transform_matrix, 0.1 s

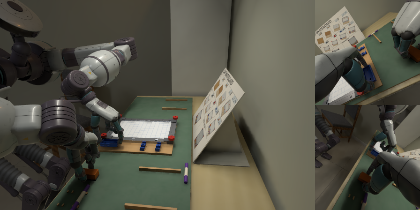R 604 -348 823, 0 0 -100, 0 100 0, 20, tips 21 30 153, 23 86 155, 8 54 93. L 610 -167 832, 0 0 -100, -100 -1 0, 41, tips 22 -17 153, 22 -101 155, 9 -56 79. Base. Camera 933 -871 1242, -16 93 -34, 99 16 -4
right matrix: -1.000 0.002 -0.001 0.604 0.002 1.000 0.000 -0.348 0.001 0.000 -1.000 0.823; gripper: 0.020; thumb: 0.021 0.030 0.153; index: 0.023 0.086 0.155; middle: 0.008 0.054 0.093
left matrix: 0.013 -1.000 0.005 0.610 -1.000 -0.013 0.000 -0.167 0.000 -0.005 -1.000 0.832; gripper: 0.041; thumb: 0.022 -0.017 0.153; index: 0.022 -0.101 0.155; middle: 0.009 -0.056 0.079
base: 0.000 0.000 0.000

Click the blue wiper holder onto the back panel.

left matrix: 0.014 -1.000 0.005 0.610 -1.000 -0.014 0.001 -0.166 -0.001 -0.005 -1.000 0.826; gripper: 0.025; thumb: 0.023 -0.027 0.152; index: 0.023 -0.091 0.154
